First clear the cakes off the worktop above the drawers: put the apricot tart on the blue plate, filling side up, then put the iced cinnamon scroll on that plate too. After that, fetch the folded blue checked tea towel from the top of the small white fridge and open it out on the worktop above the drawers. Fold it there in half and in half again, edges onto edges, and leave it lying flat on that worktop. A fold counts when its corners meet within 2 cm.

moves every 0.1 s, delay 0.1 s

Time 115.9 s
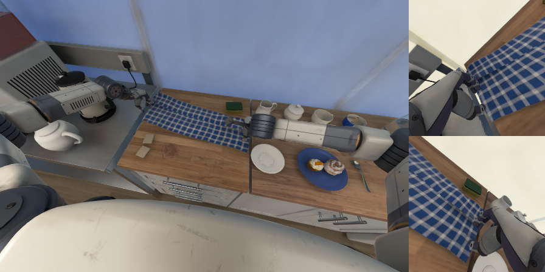C556 R543630341500600500526500597034t515522624i524571625m506571625r490541566l479539559e613567285 L414630386500600500468500405035t515478624i523428625m507429625r490460566l479460559e372561292

L499501498499500500500
hold
hold
L500500500
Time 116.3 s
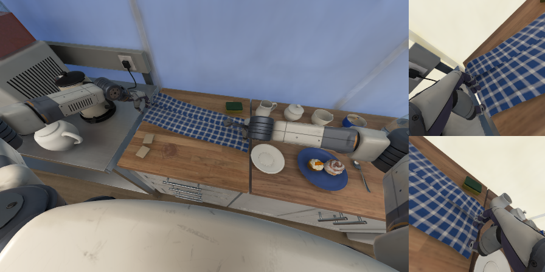C556 R542631340500600499527500596034t515522624i524571625m506571625r490541566l479539559e612568285 L414631385499600499468499405035t515478624i523428625m507429625r490460566l479460559e371561291

R500505500 L500506500
R500513499 L500513501
R500522498 L500522501
R500527498 L500527501
R500526498 L500526501
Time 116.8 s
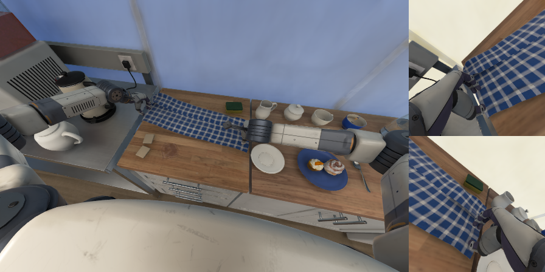C556 R542635339500600499527501596034t515522624i524571625m506571625r490541566l479539559e612570285 L414635385499600499468499405035t515478624i523428625m507429625r490460566l479460559e372563292

R499522498 L499522501
R499514499 L500514501
R500508500 L500510499
L499509499t501499500
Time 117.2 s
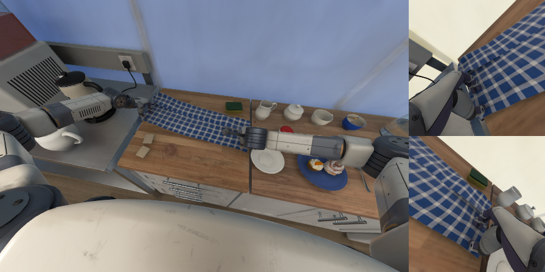C556 R542643339500600500527500596034t514522624i524571625m506571625r490541566l479539559e611574285 L414642386500600500468500405035t515479624i523429625m507429625r490460566l479460559e373566293

R500506501 L499508500
Rt501498501 L499507500
R500505500m500500501 L499506500
R500504500 Lm499499500
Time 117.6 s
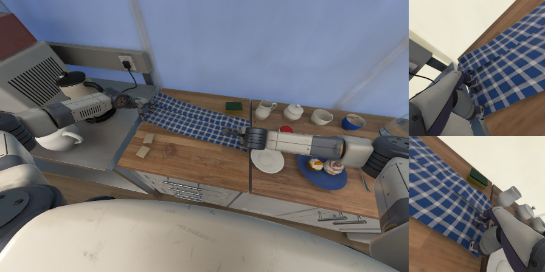C556 R542643339500600500527500596033t514523624i524571625m506571625r490541566l479539559e611574285 L414642386500600500468500405034t514478624i523429625m507429625r490460566l479460559e373566294

L499505500i501500501
Lt502499501
R500504500m500501500
hold
Rt502497500 Lm501500500
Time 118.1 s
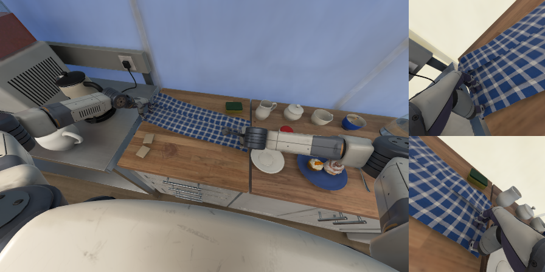C556 R542643339500600500527500596033t515523624i524571625m506571625r490541566l479539559e611574285 L413642386500600500468500405034t515477625i524429626m506428625r490460566l479460559e373566294

Rt502497501
Rt501504500i500495500m500495500 Lt501493499i500507499m501504500
Rt500504500 L500505500t500493499
R500503501t500505500i500495500m500495500 Lm500505500
Rt500505500i500495500m500495500 Lt500495500i499505500m500505500
Ri500495500m500495500 Lm500505500
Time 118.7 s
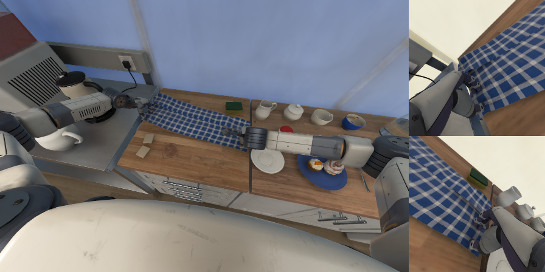C556 R542642339500600500527500596027t515525624i524567625m506567625r490541566l479539559e611574285 L414642386500600499468499405024t515473624i524435625m507432625r490460566l479460559e373566294

R501504501t500505500i500495500m500495500 Lt500496500i500504500m500505500
Rt500505500i500494500m500495500 Lt500496500i500505500m500505500
R501503501t500505500i500494500m500495500 Lt500495500m500505500
Rt500505500i500494500m500495500 Lt500495500i500505500m500505500
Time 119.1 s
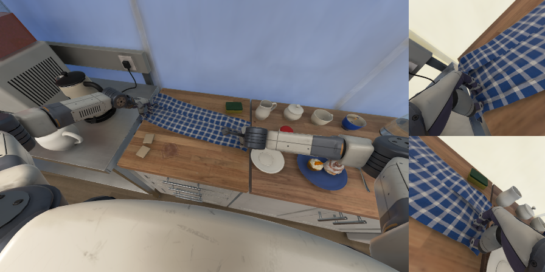C556 R542642339500600500527500596017t515530625i524561626m506561625r490541566l479539559e611574285 L414642386499600499468499405016t515470624i524439625m507438625r490460566l479460559e373566294

Rt500506500i500494500m500495500 Lt500495500i500505500m500505500
R501504501t500506500i500494500m500495500 Lt501495500i500505500m500505500
Rt500506500i500494500m500495500 Lt501494500i500505500m500505500
Rt500506500i500493499m500495500 Lt501493500i500505500m500505500
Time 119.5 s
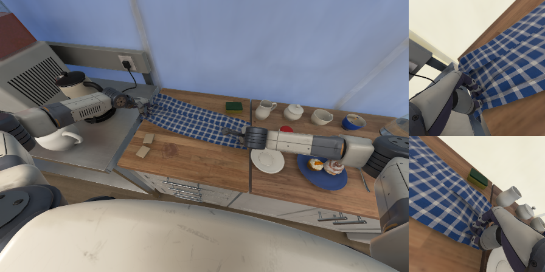C556 R542642339500600500527500596005t515535625i524554626m506555625r490541566l479539559e611574285 L414642386499600499468499405007t514466625i524445626m507444625r490460566l479460559e373566294

R501504501t501507499i500494498m500494499 Lt500495500i500506500m500505500
R501504501t501503499m500493499 L500505501t500499499i500506499m500506500
Rt501515496i497493498m499494497r500500499 Lt500493498i499503499m499502499
Rt503527489i495489495m498489493r500500497l500500498 Lt502479493i497508497m499508496r500500498l500500499
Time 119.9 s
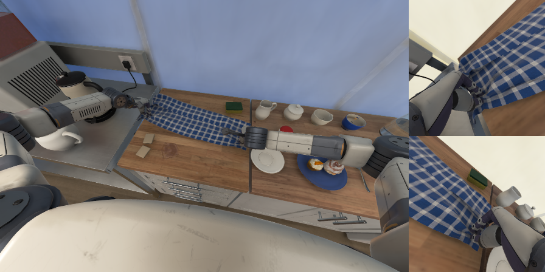C556 R542642339500600500527500596000t515536626i525550625m507551626r490541566l479539559e611574285 L414642386499600499468499405000t515463626i525450626m507449626r490460566l479460559e373566294

R500503500t505538482i494484493m498485490 L499504500t504467486i495513494m498512492r500500497l500500497
Ri495483492r500500497l501500497 Lt505463482i494517492m498516490l501500497
Rr500500497 Lr500500497
Rl501501498 Lr500500497l501499498
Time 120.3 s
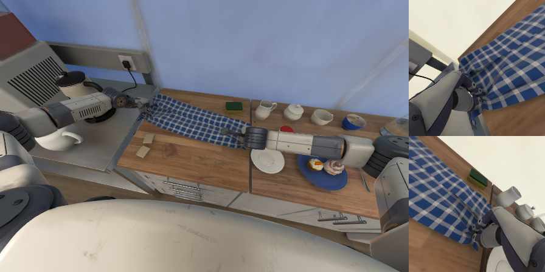C556 R542642339500600500527500596000t514538625i523549625m505551625r490540564l479539558e611574285 L414642386500600499468499405000t514461625i524450626m507449626r490460564l478460557e373566293

Rr500500497l500500498 Ll500500498
Rl500500498 Lr500500497l500500498
Rr500500497l500500498 Ll500500498
Rl500501498 Lr500499497l500499498
R501500501r500501497l500501498 L499500500l500499498
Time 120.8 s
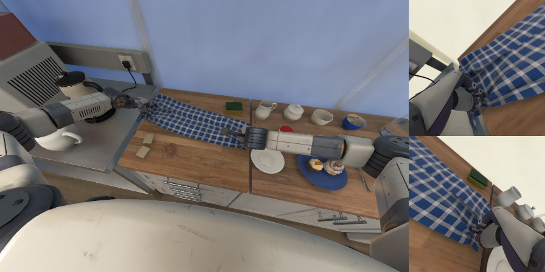C556 R542642339500600500527500596000t513538625i523549625m505551625r490540560l479540554e611574285 L414642386500600499468499405000t514460625i525452625m506449625r490460560l479460554e373566293

R501492501l500501498 L499492500r500499498l500499498
R501482500 L499482501
R500473500r499501499l500501499 L500472501r499499499l500499499
R500469499 L500468499
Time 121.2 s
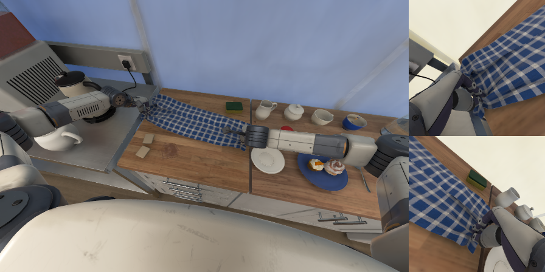C556 R542639339500600499527501596000t514539625i523549625m505551625r490541557l478541551e612572284 L414639385499600499468499405000t514460625i525452625m506449625r490459557l478459551e372564292

R500467500r500502499 L500468499r500499499
R500471500 L500472500r500499499
R500477500 L500477501
R500484500 L500484500r500499499
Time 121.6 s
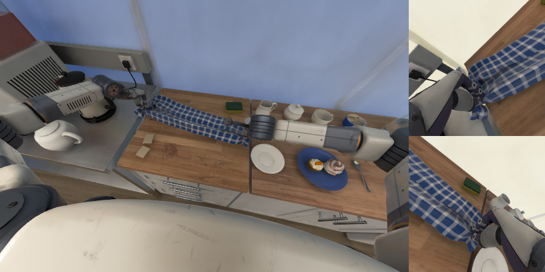C556 R542628339500600500527500596000t514539625i523549625m505551625r490542556l478542551e613566285 L414628385499600499468499405000t514460625i525452625m506449625r490458556l478458551e370561291

hold
hold
hold
hold
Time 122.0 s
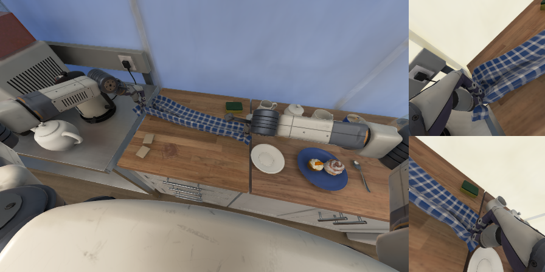C556 R542623339500600500527500596000t514539625i523549625m505551625r490543556l478542551e613564286 L414623385499600499468499405000t514460625i525452625m506449625r490457556l478458551e370560290

hold
R500500500 L500500500
hold
hold
R501492503501500500500 L501492503501500500500
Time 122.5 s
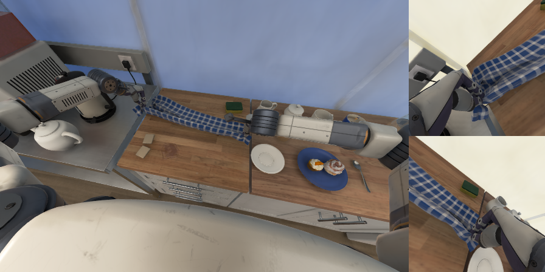C556 R542623339500600499527501596000t514539625i523549625m505551625r490543556l478542551e613564285 L414623385499600499468499405000t514460625i525452625m506449625r490457556l478458551e370560290

R502482506502500499500 L501482505502500499500
R503470511503499499500 L502469509503499499500
R504462513504499499500 L502462511504499499500
R505454516505499499500 L503454514505498499500
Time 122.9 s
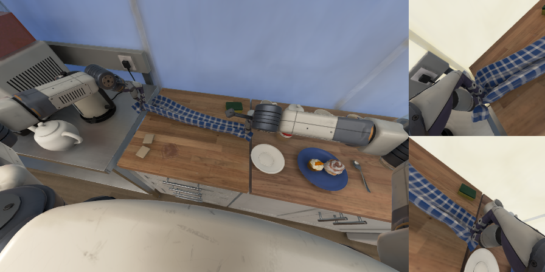C556 R543617341501600502527498596000t514539625i523549625m505551625r490543556l478542551e614561286 L414617387500600501468501405000t514460625i525452625m506449625r490457556l478458551e370559290

R505449518505499499500 L504450515505498498500
R505448518505499498500 L504448516505498498500e504487509
R505449518505499498500 L503449516505499498500
R506449519505499498500 L503449516505499499500
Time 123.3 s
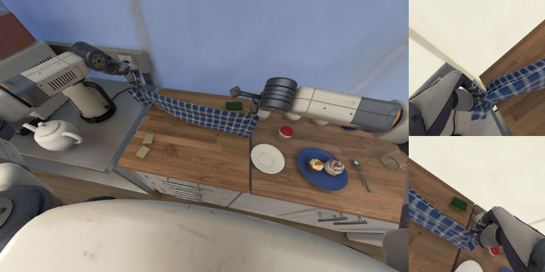C556 R545598348503600508525491596000t514539625i523549625m505551625r490543556l478542551e614552286 L415598393502600508471508405000t514460625i525452625m506449625r490457556l478458551e371555292

R506448520505499499500 L503448516505499498500
R506449521506499499500 L504449516506498498500
R506451522506499499500 L503451517506498498500
R507452525507500498500 L504452517506499499500
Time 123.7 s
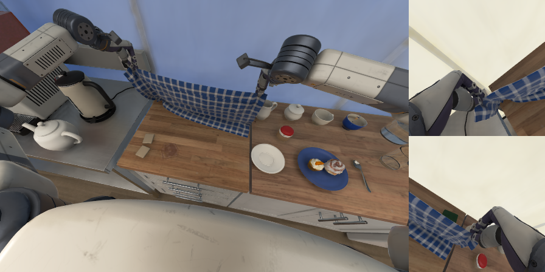C556 R547579355504599514524485596000t514539625i523549625m505551625r490543556l478542551e614543287 L417579399504599514472515405000t514460625i525452625m506449625r490457556l478458551e373550296

R508453527507500498500 L504453517506499499500
R508454528507500498500 L504454516507499498500e511484513
R508454528506500498500 L504454516507499498500
R508454529507500499500 L503454516507499498500
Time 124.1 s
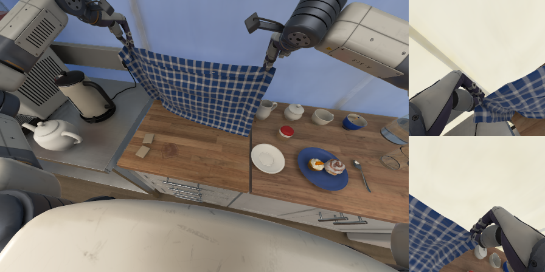C556 R550560365506597523523476594000t514539625i523549625m505551625r490543556l478542551e611535288 L418561406506597522474523406000t514460625i525452625m506449625r490457556l478458551e378546302

R508456528507500499500 L504456516507499499500
R508459526507500499500 L503459515507499499500
R507465523506500498500 L503464513506499499500
R505472517 L502473510504499499500
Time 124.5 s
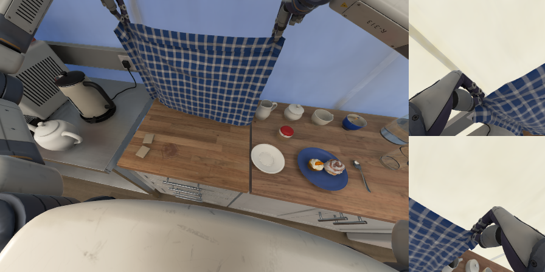C556 R553541378508594532522467592000t514539625i523549625m505551625r490543556l478542551e607529291 L420541413508594532476533409000t514460625i525452625m506450625r490457556l478458551e383540307

R503481511503500499500i496483492 L502481507503499499500
R502490506
L500497501
hold
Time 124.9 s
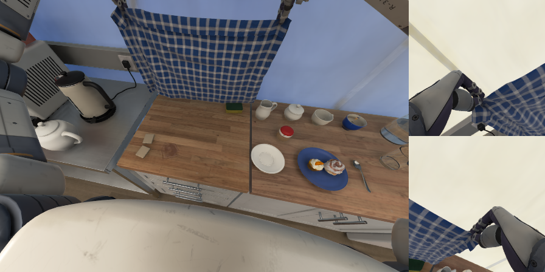C556 R555533384509593536522463590000t514539625i523549625m505551625r490543556l478542551e604525292 L421532416509593536478538410000t514460625i525452625m506450625r490457556l478458551e387537310

hold
hold
hold
hold
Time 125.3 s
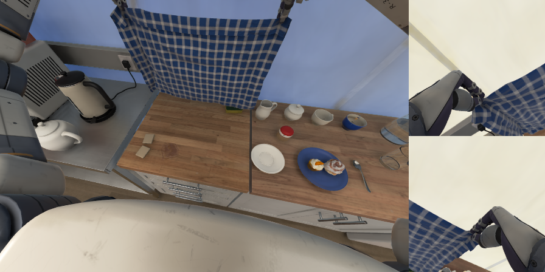C556 R555532384509593536522463590000t514539625i523549625m505551625r490543556l478542551e604525292 L421532416509593537478538410000t514460625i525452625m506450625r490457556l478458551e387537310

hold
hold
hold
hold
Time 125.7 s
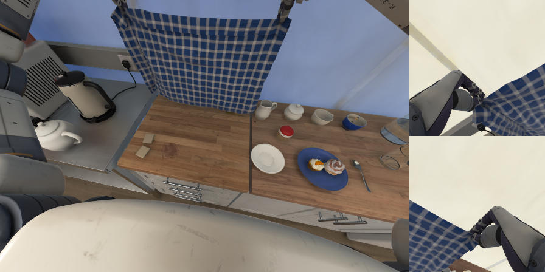C556 R555532384509593536522463590000t514539625i523549625m505551625r490543556l478542551e604525292 L421532416509593537478538410000t514460625i525452625m506450625r490457556l478458551e387537310

hold
hold
hold
hold
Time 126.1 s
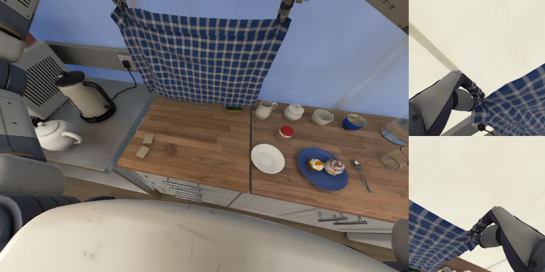C556 R555532384509593536522463590000t514539625i523549625m505551625r490543556l478542551e604525292 L421532416509593537478538410000t514460625i525452625m506450625r490457556l478458551e387537310

hold
hold
hold
hold
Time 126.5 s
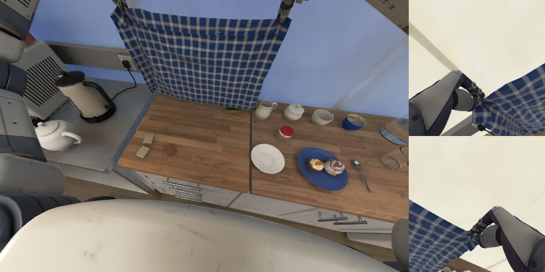C556 R555532384509593536522463590000t514539625i523549625m505551625r490543556l478542551e604525292 L420532416509593537478538410000t514460625i525452625m506450625r490457556l478458551e387537310

hold
hold
hold
hold
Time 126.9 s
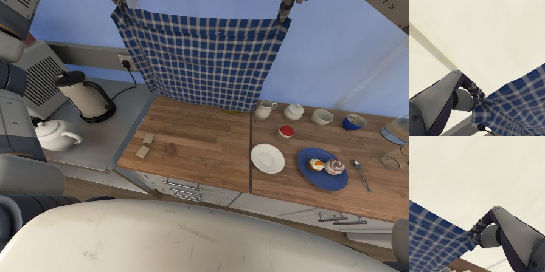C556 R555532384509593536522463590000t514539625i523549625m505551625r490543556l478542551e604525292 L420532416509593537478538410000t514460625i525452625m506450625r490457556l478458551e387537310

hold
hold
hold
hold
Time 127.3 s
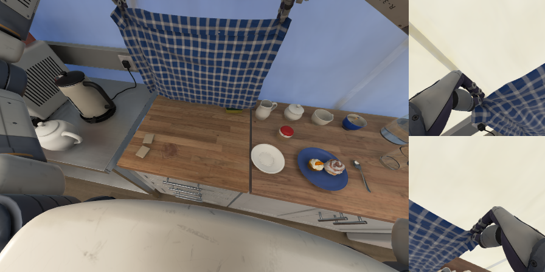C556 R555532384509593536522463590000t514539625i523549625m505551625r490543556l478542551e604525292 L420532416509593537478538410000t514460625i525452625m506450625r490457556l478458551e387537310

hold
hold
hold
hold
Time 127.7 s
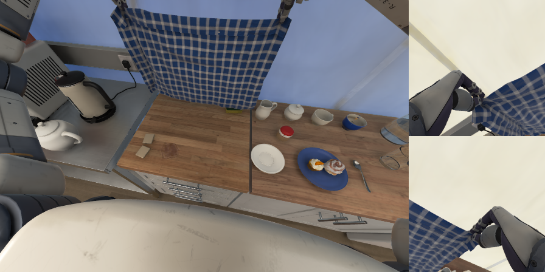C556 R555532384509593536522463590000t514539625i523549625m505551625r490543556l478542551e604525292 L421532416509593537478538410000t514460625i525452625m506450625r490457556l478458551e387537310

hold
hold
hold
hold
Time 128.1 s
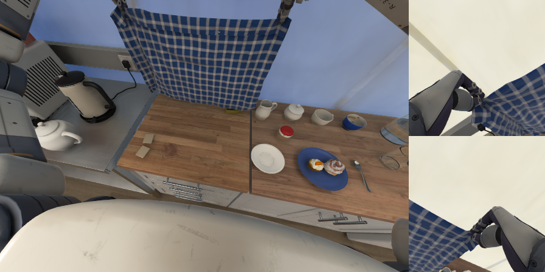C556 R555532384509593536522463590000t514539625i523549625m505551625r490543556l478542551e604525292 L421532416509593537478538410000t514460625i525452625m506450625r490457556l478458551e387537310

hold
hold
hold
hold
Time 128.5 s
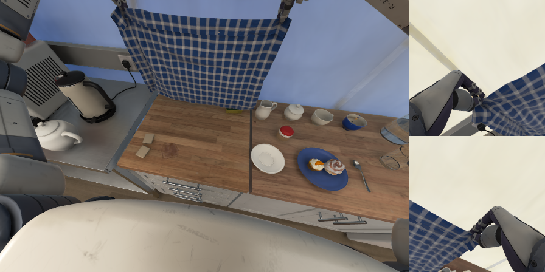C556 R555532384509593536522463590000t514539625i523549625m505551625r490543556l478542551e604525292 L421532416509593537478538410000t514460625i525452625m506450625r490457556l478458551e387537310

hold
hold
hold
hold
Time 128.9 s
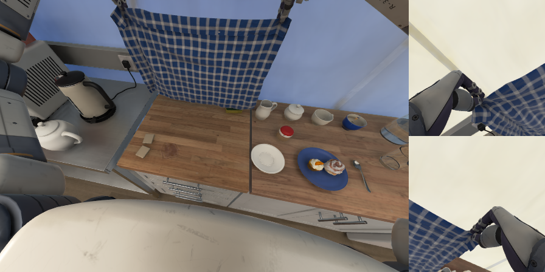C556 R555532384509593536522463590000t514539625i523549625m505551625r490543556l478542551e604525292 L421532416509593537478538410000t514460625i525452625m506450625r490457556l478458551e387537310

hold
hold
hold
hold
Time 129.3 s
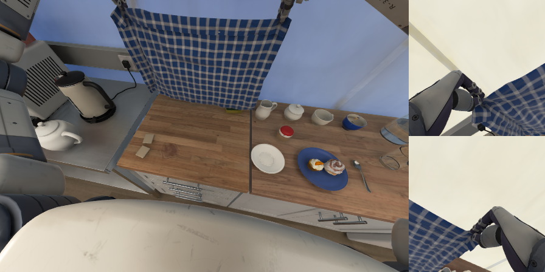C556 R555532384509593536522463590000t514539625i523549625m505551625r490543556l478542551e604525292 L421532416509593537478538410000t514460625i525452625m506450625r490457556l478458551e387537310

hold
hold
hold
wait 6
R499509498 L500509498
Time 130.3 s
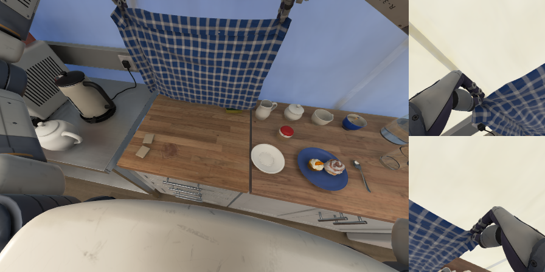C556 R555532384509593536522463590000t514539625i523549625m505551625r490543556l478542551e604525292 L421532416509593537478538410000t514460625i525452625m506450625r490457556l478458551e387537310

R498519496500499500500 L500519496500499500500
R498529493 L499528493499499500500
R498531490499499500500 L499530489499499500500
R497529483497499501500 L497529481498499500500e480509481
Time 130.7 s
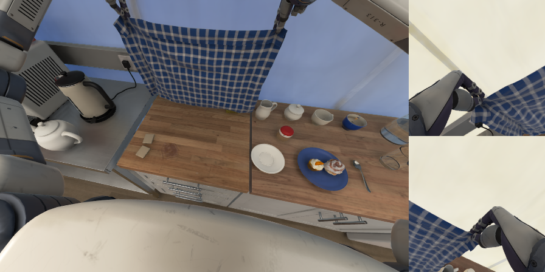C556 R554540382509593536521462590000t514539625i523549625m505551625r490543556l478542551e606528291 L420540414508593536479537410000t514460625i525452625m506450625r490457556l478458551e384541308

R496526475496499501500 L496526473498499501500
R494525468494500501500 L494526466497500501500
R494528465493500502500 L494529463495500501500
R493532465492500502500 L493532463494500501500
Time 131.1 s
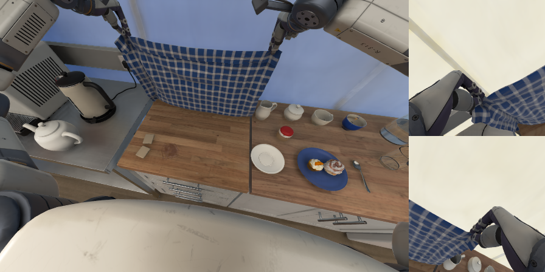C556 R552550373508594532521467592000t514539625i523549625m505551625r490543556l478542551e610533288 L419550405507594534479535409000t514460625i525452625m506450625r490457556l478458551e375545299

R494536465492500502500 L494535463494500501500
R494538464492500502500 L494537462494501501500
R494537463491500502500 L493537461494501501500
R494537463491500502500 L493537461494500501500
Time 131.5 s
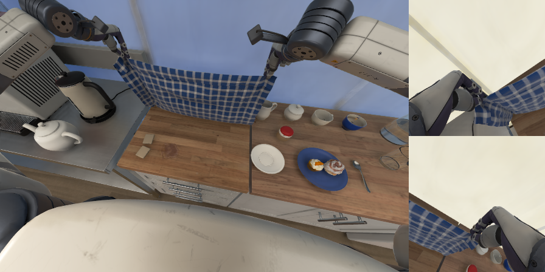C556 R550566357505598521522478595000t514539625i523549625m505551625r490543556l478542551e615538285 L416566388505596526479527406000t514460625i525452625m506450625r490457556l478458551e367548287

R494537463491500502500 L493537462493500501500
R494537465491500502500 L493537463493500501500
R494537466491500502500 L494536464493500501500
R494536466491500502500 L494536464493500502500
